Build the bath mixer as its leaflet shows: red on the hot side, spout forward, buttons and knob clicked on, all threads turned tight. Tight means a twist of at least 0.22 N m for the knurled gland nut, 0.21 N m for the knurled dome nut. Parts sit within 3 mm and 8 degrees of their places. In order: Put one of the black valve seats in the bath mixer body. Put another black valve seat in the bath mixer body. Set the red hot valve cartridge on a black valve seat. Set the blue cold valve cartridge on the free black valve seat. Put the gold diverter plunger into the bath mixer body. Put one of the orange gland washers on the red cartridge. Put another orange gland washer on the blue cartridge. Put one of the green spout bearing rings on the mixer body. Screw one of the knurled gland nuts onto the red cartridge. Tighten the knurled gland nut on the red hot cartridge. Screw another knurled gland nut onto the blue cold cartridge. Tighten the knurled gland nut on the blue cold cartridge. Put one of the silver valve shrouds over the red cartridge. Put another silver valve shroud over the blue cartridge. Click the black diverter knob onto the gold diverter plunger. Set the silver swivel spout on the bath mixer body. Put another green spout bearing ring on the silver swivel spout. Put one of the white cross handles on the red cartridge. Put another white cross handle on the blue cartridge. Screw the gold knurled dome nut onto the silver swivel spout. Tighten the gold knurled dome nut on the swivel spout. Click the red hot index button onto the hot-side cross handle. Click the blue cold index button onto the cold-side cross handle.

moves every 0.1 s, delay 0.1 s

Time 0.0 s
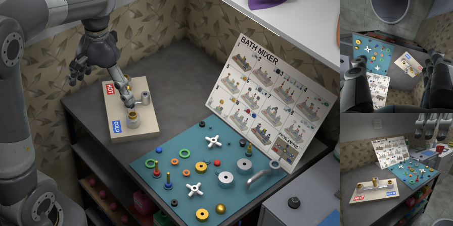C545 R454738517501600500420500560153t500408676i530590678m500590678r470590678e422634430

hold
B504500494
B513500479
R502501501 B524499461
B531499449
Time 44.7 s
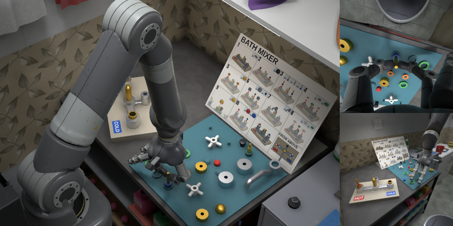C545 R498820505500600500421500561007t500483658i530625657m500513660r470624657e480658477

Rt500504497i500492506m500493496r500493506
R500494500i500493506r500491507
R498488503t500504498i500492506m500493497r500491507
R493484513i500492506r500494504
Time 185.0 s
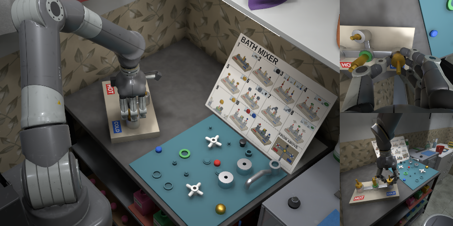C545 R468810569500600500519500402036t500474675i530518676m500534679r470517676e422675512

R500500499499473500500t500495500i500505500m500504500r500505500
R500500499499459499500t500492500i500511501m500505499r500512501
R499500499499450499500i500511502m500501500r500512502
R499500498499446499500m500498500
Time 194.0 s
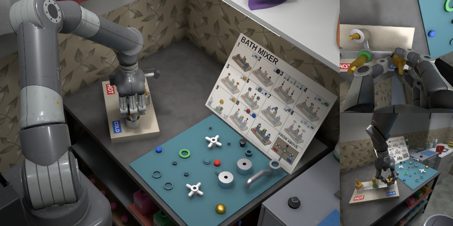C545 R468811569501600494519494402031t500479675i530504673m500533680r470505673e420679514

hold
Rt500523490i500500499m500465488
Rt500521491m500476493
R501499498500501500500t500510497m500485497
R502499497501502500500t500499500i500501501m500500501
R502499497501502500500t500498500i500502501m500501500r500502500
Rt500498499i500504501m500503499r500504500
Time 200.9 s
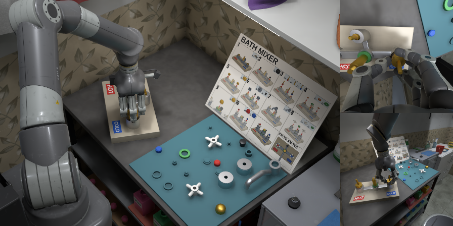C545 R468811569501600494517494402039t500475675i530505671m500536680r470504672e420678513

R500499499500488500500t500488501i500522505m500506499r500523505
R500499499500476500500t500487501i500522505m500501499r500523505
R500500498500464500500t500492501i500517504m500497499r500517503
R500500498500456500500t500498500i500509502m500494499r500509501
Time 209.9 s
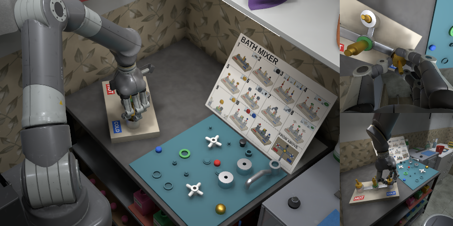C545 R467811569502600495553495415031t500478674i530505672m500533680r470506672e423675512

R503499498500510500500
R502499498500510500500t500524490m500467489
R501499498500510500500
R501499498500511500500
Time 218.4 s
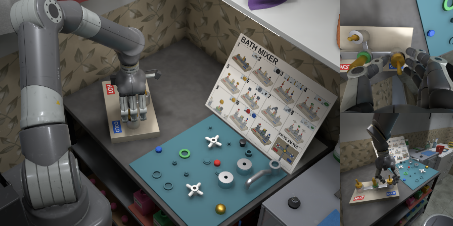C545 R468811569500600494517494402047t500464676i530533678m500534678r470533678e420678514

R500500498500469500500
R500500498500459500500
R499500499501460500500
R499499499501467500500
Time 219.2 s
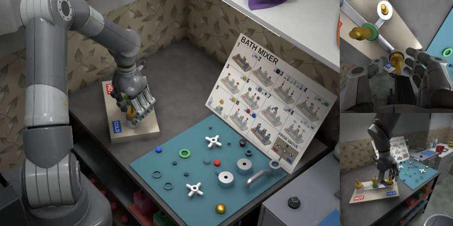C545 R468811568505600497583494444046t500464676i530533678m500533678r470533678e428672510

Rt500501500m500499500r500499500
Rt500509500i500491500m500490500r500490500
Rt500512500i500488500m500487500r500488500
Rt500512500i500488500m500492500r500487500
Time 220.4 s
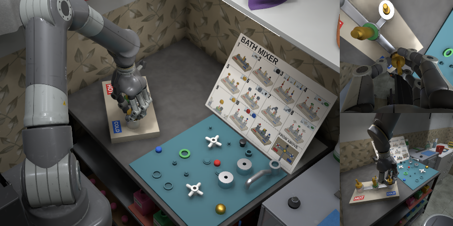C545 R467811568505600497583494444032t500477675i530509673m500532679r470507674e427672510

Ri500499500m500472492
hold
hold
R503499498500508500500
R503499499500518500500
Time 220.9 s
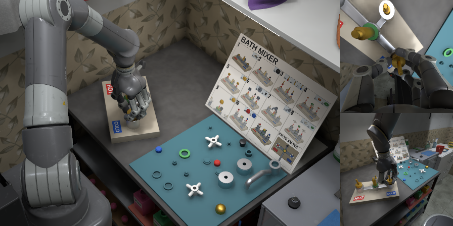C545 R467811568505600496582494443032t500477675i530506672m500532679r470504672e426673511

R503499499500525500500
R503499499500527500500
R504498500500523500500m500470490
R503498499500516500500t500526488i500499500m500468490r500498500
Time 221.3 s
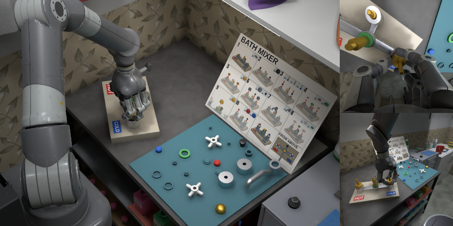C545 R467811569504600495561494421031t500479675i530505672m500533680r470504672e424675512

R504498498501511500500
R504498498501510500500
R503498498500511500500
R502498498500510500500
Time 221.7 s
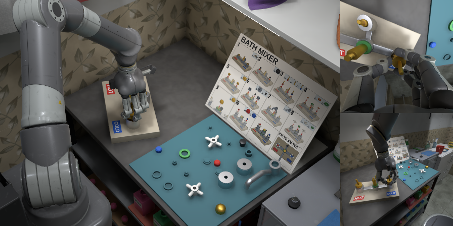C545 R467811569503600495546494411031t500479675i530503672m500533680r470503672e422676513

R502498497500514500500
R503498497500522500500t500525489i500501501m500468490
R503498498500520500500
R503498497500510500500
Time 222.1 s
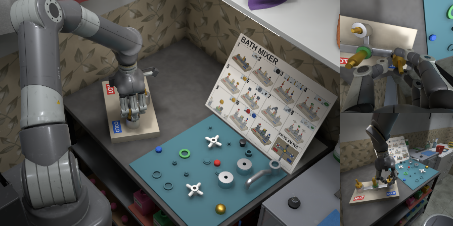C545 R467811569502600494526494404032t500479675i530502672m500533680r470502672e420678513

R503499497
Rt500523490i500504502m500467489r500501501
hold
R503499497500506500500
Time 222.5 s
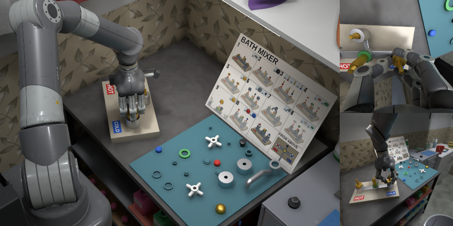C545 R467811569501600494518494402032t500479675i530501671m500534680r470503673e420679514

R503499497500512500500t500522491i500505502m500468489r500501500
R503499497500516500500
R502499497500517500500t500521492m500470490
R501499497500513500500t500521491
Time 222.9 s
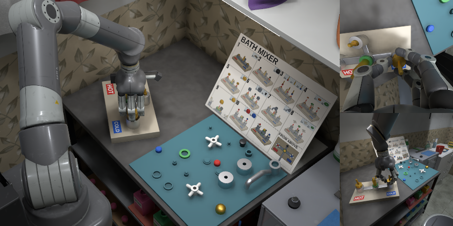C545 R468811569500600494498494400031t500479675i530506673m500533680r470504673e418680514

hold
Rt500523490m500470490
hold
R500499499500500500500
hold
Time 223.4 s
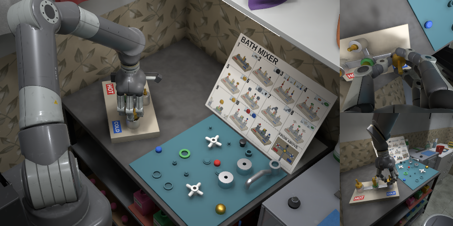C545 R468811569500600494495494400031t500478675i530506673m500533680r470504673e418680514

hold
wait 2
R500500499500500500500
hold
hold
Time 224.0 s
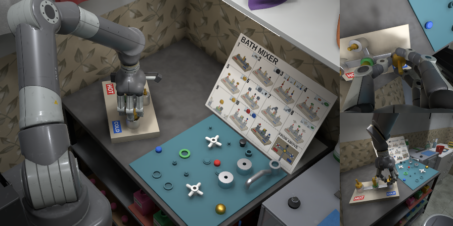C545 R468811569500600494496494400031t500479675i530506673m500533680r470504673e418680514

Rt500522491i500499500m500469489
Rt500514495m500479494
R501499498500503500500t500503499i500500499m500495499
R501499497500504500500t500499500i500502500m500501500r500501500
Rt500498500i500503500m500502500r500503500
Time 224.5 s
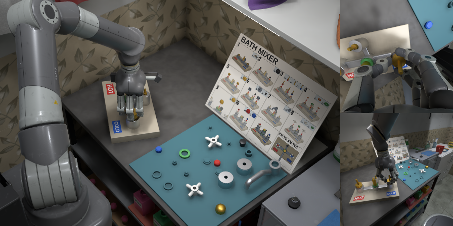C545 R468810569500600494494494400034t500477676i530506673m500534680r470504673e418680514

Rt500498500i500505501m500504500r500504501
Rt500496499i500509501m500505499r500509501
R500500499500497500500t500488500i500520504m500507499r500522504
R500500499500487500500t500487500i500520504m500502499r500522504
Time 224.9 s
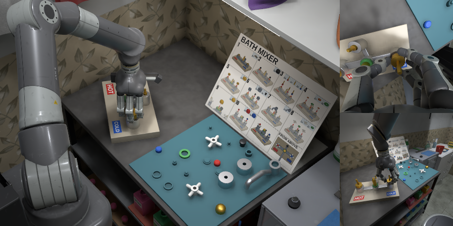C545 R468811569500600494495494400045t500471675i530517675m500539680r470515675e418680514

R500500499500476500500t500492500i500515503m500497499r500517503
R500500498500467500500t500498500i500508501m500494499r500509501
R499500498500461500500t500501500i500504501m500494499
R499500499500458500500
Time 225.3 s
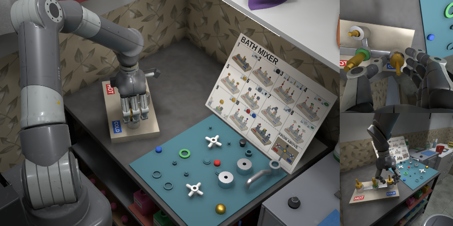C545 R468811568502600494534494406050t500463676i530531677m500536679r470531678e421677513

R499500499500460500500
R499499499500467500500i500501500
R499500499500476500500r500501500
R500500500500488500500
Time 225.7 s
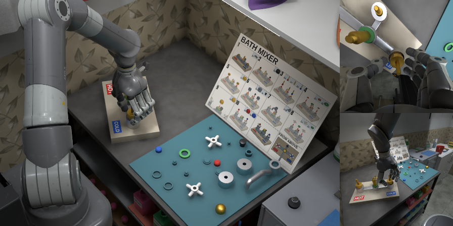C545 R468811568505600496579494439047t500464676i530533678m500534678r470533678e426673511

hold
R501500500500500500500
hold
Rt500505500i500494500m500494500r500495500
Rt500512500i500488500m500488500r500489500
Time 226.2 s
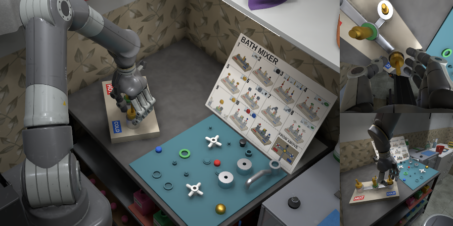C545 R468811568505600497583494445046t500464676i530533678m500533678r470533678e427672510

Ri500488500m500488500r500489500
Rt500512500i500488500m500501500r500489500
Rt500502499i500499500m500497499r500501500
Rt500513495i500496498m500489497r500497499
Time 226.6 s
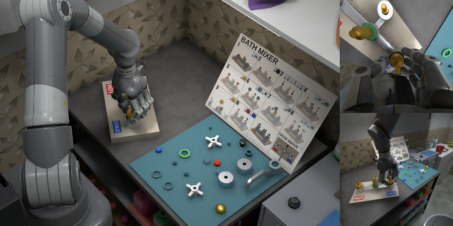C545 R468811568505600497583494444035t500472677i530519678m500530679r470521678e427672510

R501500499t500523489i500492495m500481494r500492496
Rt500530487i500488495m500478493r500487495
Rt500528487
Rt500528488i500494498m500475492r500494498
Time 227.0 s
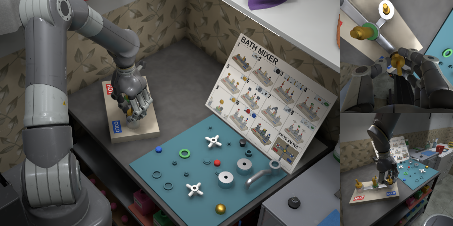C545 R467811568505600497583494445032t500476675i530511674m500531679r470512674e427673510

Ri500496499m500473492
Rr500498500
hold
hold
hold
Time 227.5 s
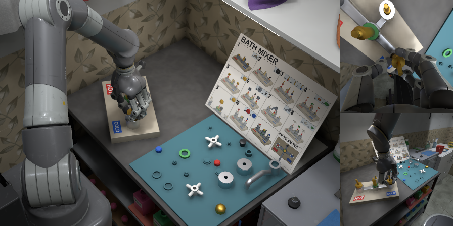C545 R467811568505600496583493445032t500477675i530506672m500531679r470508673e427673511

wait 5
R503499498500503500500
R503499498500510500500
R503499499500515501500
R502499499500518501500
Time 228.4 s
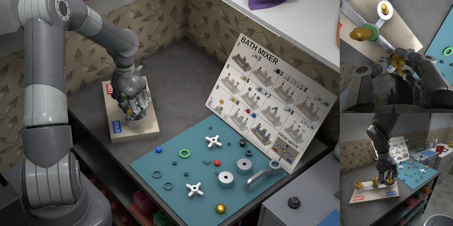C545 R467811569505600496578493438032t500477675i530506672m500532679r470508673e426674511

R500500499500496500500t500526489m500471491
R502499500
Rt500526489i500498500m500467490r500499500
R503499500501500500500
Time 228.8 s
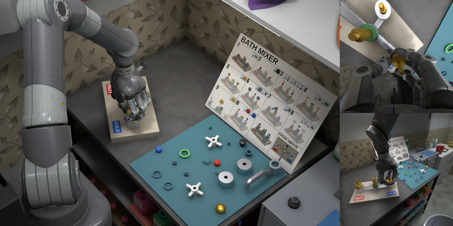C545 R466811568505600495578493438032t500478675i530506672m500533680r470508673e425674511

hold
R503499500501502500500
R505499501501508500500
R506499501501513500500
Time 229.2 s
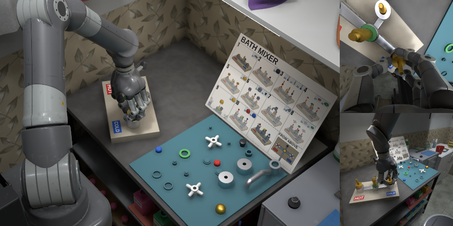C545 R466811568505600496576493436032t500478675i530505673m500533680r470507673e425674511

R506499501501516500500
R506498501501516500500m500467489
R506498500501516500500
R505498500501514500500
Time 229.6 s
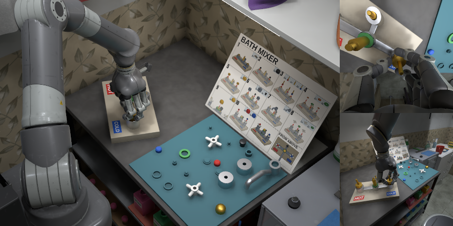C545 R467811569504600495563494422031t500478675i530503672m500533680r470507673e424675512

R505498500501508500500
hold
R505498499500502500500t500524490
hold
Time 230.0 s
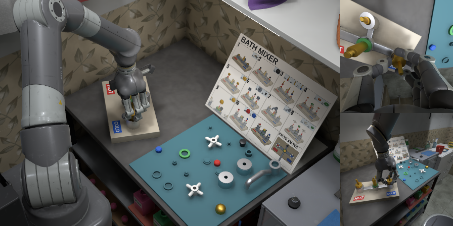C545 R467811569503600495553494415031t500478675i530503672m500533680r470507673e423676512

hold
R501500499500500500500
hold
Rt500525489m500466488r500498500
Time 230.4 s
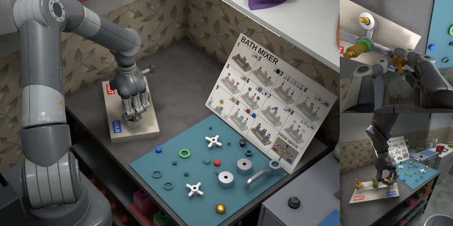C545 R467811569504600495553494416031t500478675i530503672m500532680r470507673e423676513

hold
R500500500500500500500
hold
hold
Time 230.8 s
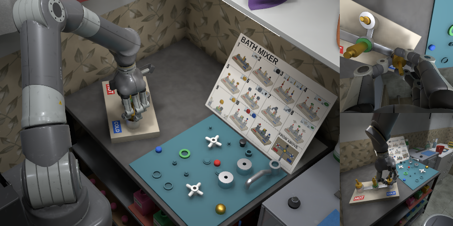C545 R467811569504600494554493416031t500479675i530503672m500533680r470505673e422676513

hold
Rt500520492m500476493
Rt500508498m500489498
Rt500499500m500501500r500501500
R501500499t500498500i500502500m500501500r500502500
Rt500497499i500504500m500502499r500504500
Rt500496500i500505501m500503500r500505501
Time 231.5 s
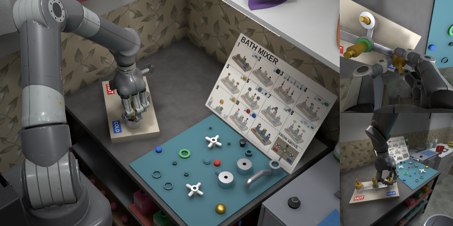C545 R467811569504600494553493416036t500476676i530504672m500535680r470506673e422676513

Rt500488500i500521504m500508499r500520503
Rt500487500i500524504m500505498r500522504
Rt500491501i500520504m500500499r500519504
Rt500496500i500512502m500495499r500511502
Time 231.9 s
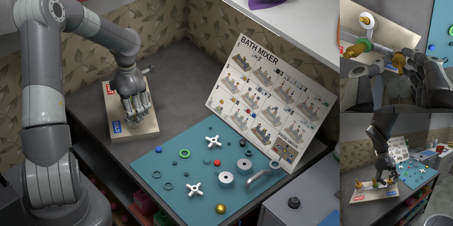C545 R467811569504600494553493416053t500465676i530528677m500540679r470528677e423676513

Rm500494499
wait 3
Rm500499500r500501500
hold
Rm500498500
hold
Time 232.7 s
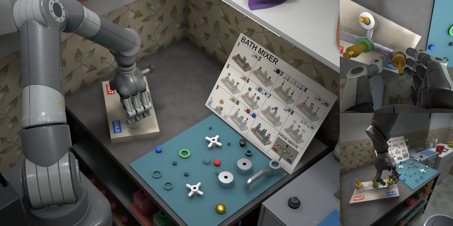C545 R467811569504600495553493416048t500464676i530533677m500535678r470534678e423676513

hold
Rt500495500i500506500m500504500r500505500
Rm500505500
hold
Rm500502500
R501495499501501501500
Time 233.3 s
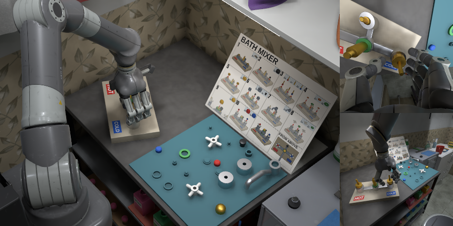C545 R467811569504600495553493416057t500459675i530539677m500539678r470539678e422676513

R503486498504502502500
R509475496505499503500
R517463491504493502500
R527460485502486502500
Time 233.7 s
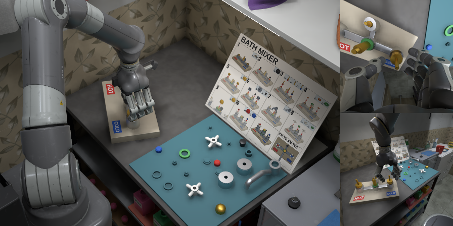C545 R470803568501600500554499416057t500459675i530539677m500539678r470539678e425670509

R539466478501478501500
R547475475500471500500
R550483474499467500500
R550489474499466500500
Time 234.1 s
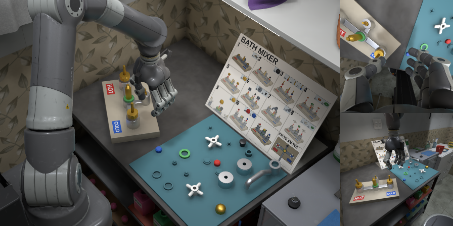C545 R488789558500600502581501442057t500459675i530539677m500539678r470539678e437659498

R550494473500466499500
R551498472500466499500
R551501473500467500500
R551504474500467500500
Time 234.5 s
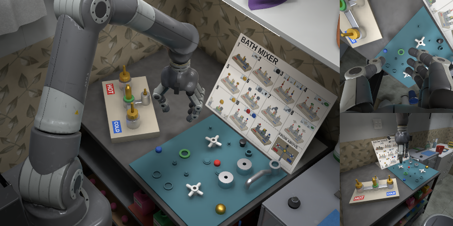C545 R513787544500600501600500497057t500459675i530539677m500539678r470539678e457656490

R550507473500466499500
R550510473500466499500
R549513473500466499500
R549517475501466499500
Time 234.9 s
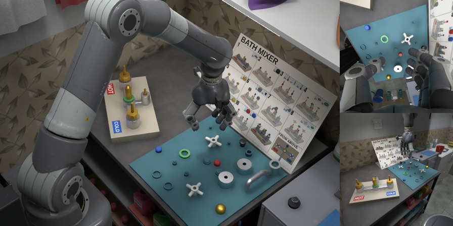C545 R532791534500600501591500542057t500459675i530539677m500539678r470539678e470659487

R547521475501466500500
R544525476500467500500
R539530479500469499500
R531533484501474499500
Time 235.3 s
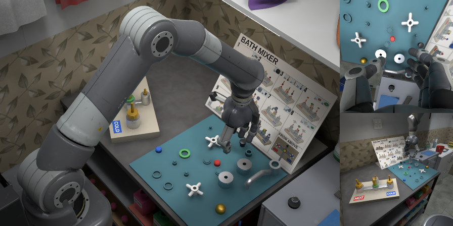C545 R555803522499600501553500585057t500459675i530539677m500539678r470539678e492670480

R521533489501482499500
R512528493501489499500
R504519498500495499500
R501510500
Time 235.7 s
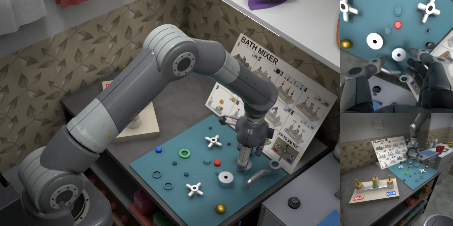C545 R561815519499600501535499594057t500459675i530539677m500539678r470539678e501679479

R500504500
hold
hold
hold
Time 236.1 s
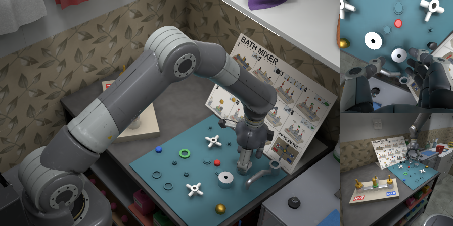C545 R561816519499600501535499594057t500459675i530539677m500539678r470539678e501679480

hold
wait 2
R499505502
R499511504
R499516505
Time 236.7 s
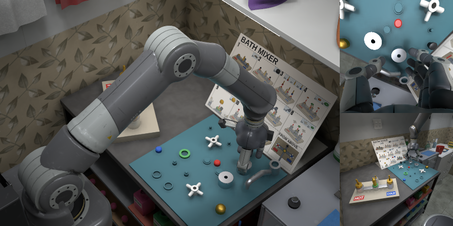C545 R561818519500600501535499594057t500459675i530539677m500539678r470539678e501681481

R499517504
R498514502
R499509501
R500505501
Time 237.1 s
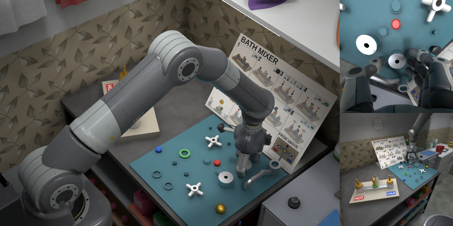C545 R560824521499600501535500594057t500459675i530539677m500539678r470539678e503684482

hold
hold
hold
Rt500508500i500493500m500492500r500492500
Rt500511500i500489500m500488500r500489500
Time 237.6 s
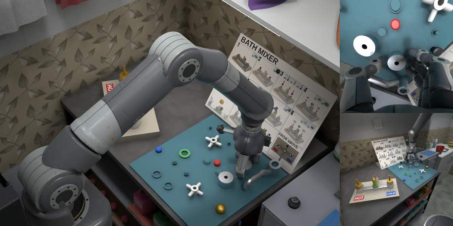C545 R560825521500600501535499594057t500459675i530539677m500539678r470539678e503685482

Rt500507500i500494500m500494500r500494500
Rt500501500i500501500m500501500r500501500
Rt500505499i500501500m500498499r500501500
Rt500509497i500498499m500495498r500498499
R500496500
